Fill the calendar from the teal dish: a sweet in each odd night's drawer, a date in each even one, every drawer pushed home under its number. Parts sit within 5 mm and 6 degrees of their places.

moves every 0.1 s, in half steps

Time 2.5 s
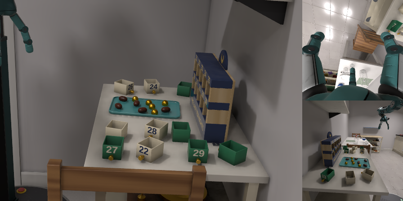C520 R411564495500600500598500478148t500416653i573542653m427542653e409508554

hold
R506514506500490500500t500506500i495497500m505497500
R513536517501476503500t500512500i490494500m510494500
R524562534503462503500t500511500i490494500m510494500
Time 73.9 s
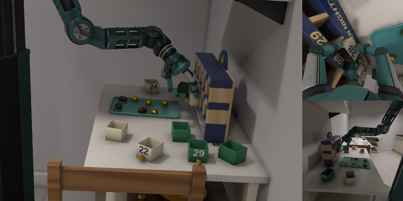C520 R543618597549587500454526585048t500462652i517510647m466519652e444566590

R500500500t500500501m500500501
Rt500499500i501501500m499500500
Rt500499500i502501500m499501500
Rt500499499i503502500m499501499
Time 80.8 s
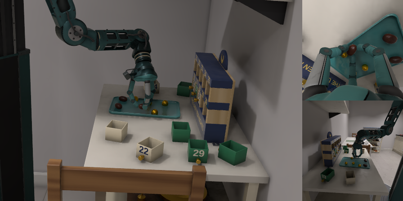C520 R503634602504599489473511596024t500480653i518510652m483510652e438568593

R517502451501570498500
R517504451503572497500
R517506451503572497500
R517508451503570497500
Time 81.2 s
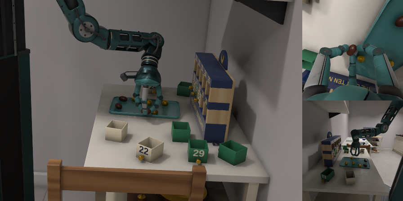C520 R506635592501600490523509597024t500480653i518510652m483510652e449563592

R519508450503570497500
R519508450504572495500
R517506451504572495500
R514506452504570495500
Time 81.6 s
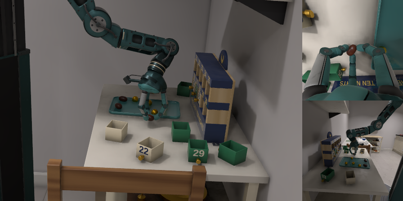C520 R509637582500600493568506573024t500480653i518510652m483510652e460558588

R512504451504570495500
R512502451504570493500
R510500451504572493500
R508498452504572493500
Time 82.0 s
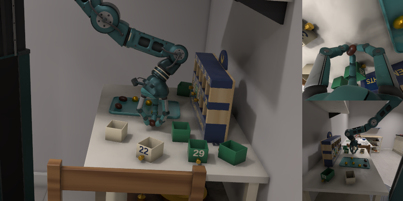C520 R512637572501600496595500531024t500480653i518510652m483510652e468552579

R505496453506570494500
R503496453506570494500
R502494452506570496500i494496497m506495497
R502492452507570498500i494496497m506495497
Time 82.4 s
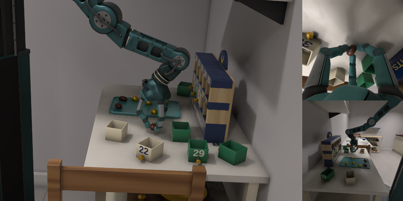C520 R513636562504600499598496481024t500480653i518510652m483510652e468551569

R502488452506570500500m506495497
R502486452506572500500i495496497m506495497
R502484452504572499500i495496497m506495497
R499482453504570501500i495496497m506495497
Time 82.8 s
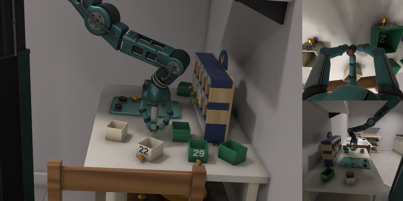C520 R513634552504600501576498436024t500480653i518510652m483510652e466551560

R496480454504570501500m506495497
R495478454504572501500m506495497
R493478451502572501500i495496498m506495498
R491478451501570503500i495496498m506495498
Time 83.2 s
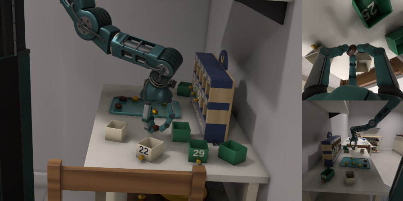C520 R512629543504600501535500407024t500480653i518510652m483510652e459554554

R491480451501570503500i495496498m506495497
R492484449499572502500i495496498m506494497
R492488449499572502500i495496498m506494497
R491494451499570502500i495496498m506495497
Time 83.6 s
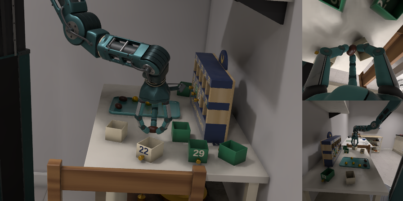C520 R510626532502600500486501401024t500480653i518510652m483510653e452558551

R495496454499564502500i495496498m506494497
R496500463499556504500i495496498m506494497
R499500472499542502500i495496497m506494496
R498502482499528502500i495496497m506494496
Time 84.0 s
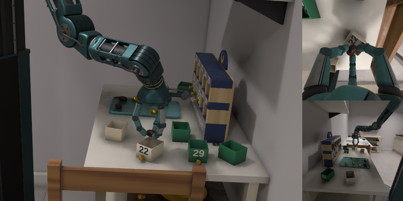C520 R509625524500600500448500415024t500480653i518510652m483510653e448559550

R499500491500514500500i495496498m505494497
R499500497498506499500m505494497
Ri495496497m505494497
Ri495496497m505494497
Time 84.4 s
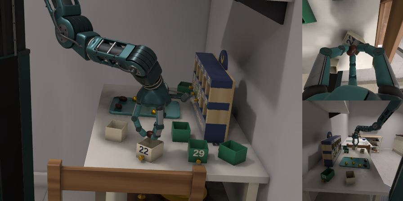C520 R509625523500600499442499418024t500480653i518510652m483510652e447560550

Ri495496497m505494497
Ri495496498m505494497
Ri495496498m505494497
Ri495496498m505494497
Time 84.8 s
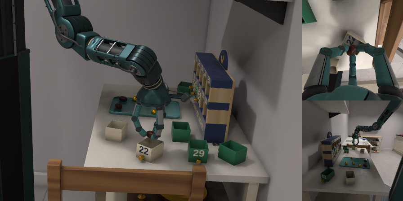C520 R509625523500600499442499418024t500480653i518510652m483510652e447560550

R500502500502500501500i495496497m505494497
R500516500m505494497
R501528503502502501500i495496498m505494497
R501528503i496496498m505494497
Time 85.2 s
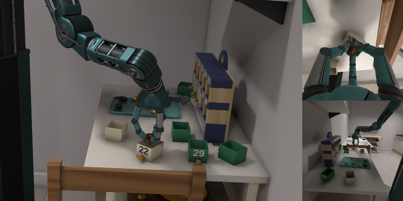C520 R509628523500600500442500419024t500480653i518510652m483510652e448560549

R502518501t500505498i497497499m504496498
Rt500502499i499499499m501498499
Rt500499500i500500499m499500500
Rt500499500i501501500m499501500
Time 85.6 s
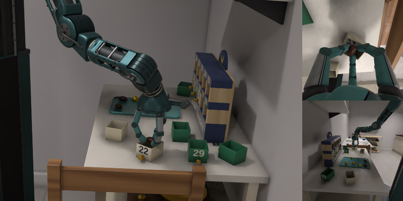C520 R509631523500600500442500419025t500479653i519511652m482510652e449559549

Rt500498500i502501500m498501500
Rt500498500i502501500m497502500
Rt500498500i502501500
Rt500498500i502501500
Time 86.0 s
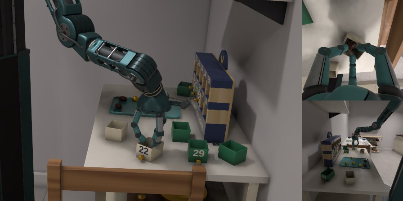C520 R509631523500600500442500419028t500477652i520511651m481511652e449559549

R499500502t500496500i504502500m496503501
R499490502t500489500i510506501m489506501
R498480499502504501500t500481500i517510501m483510501
R496478492506524502500t500478500i517510501m481511500
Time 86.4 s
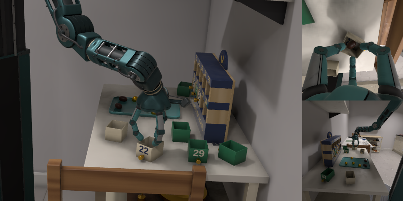C520 R509629523500600501441500419050t500466652i529517652m472516653e448560549

R492482485509548503500t500487500m488507500
R490488480513566505500t500496500i504503500m495503500
R487492477516572501500
R485496476515574499500
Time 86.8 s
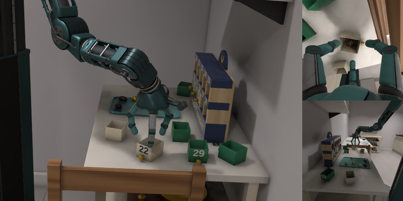C520 R507626520500600510414505450075t500454652i539523652m460523653e444562550

R484498478516572497500
R486498480514566496500
R487498483512558496500
R491500489508542496500
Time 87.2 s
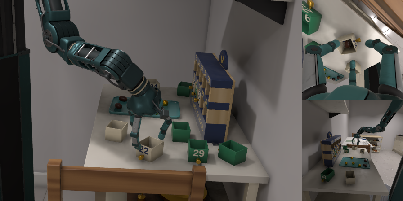C520 R505625516509598518401510495075t500454652i539523652m460523653e436565552

R494500492505528497500
R497500495503514499500
R499500497500506500500
R500500500500502500500
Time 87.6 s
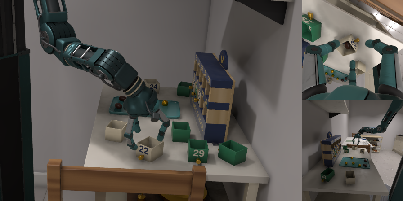C520 R504625515513597519401511509075t500454652i539523652m460523653e434567554

hold
hold
hold
R501508504
R499516508497498501500
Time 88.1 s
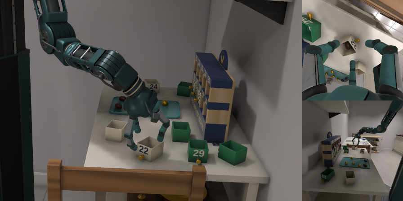C520 R504626515513597519401511510075t500454652i539523652m460523653e434567554

R499524508
R499528502
R500534500
R500534500
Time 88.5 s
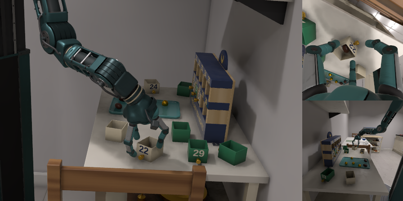C520 R504632516512598518401511509075t500454652i539523652m460523653e435567554

R500526500
R501516498
R500508500
hold
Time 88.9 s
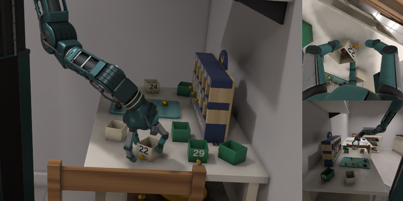C520 R504636516512598518401511509075t500454652i539523652m460523653e435566554

hold
hold
Rt500503500i498499500m503499500
Rt500508500i493496500m507496500
Rt500501500i498499500m502499500
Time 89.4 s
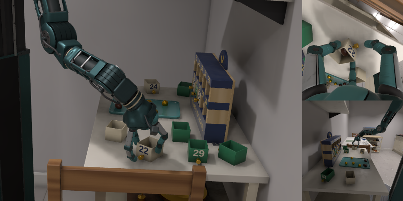C520 R504635516512598518401511509066t500459653i536521653m464521653e435566554

Rt500506499i492495499m508495499
Rt500511497i487492496m514492496
Rt500515496i483490494m518490494
R500498500i488493496
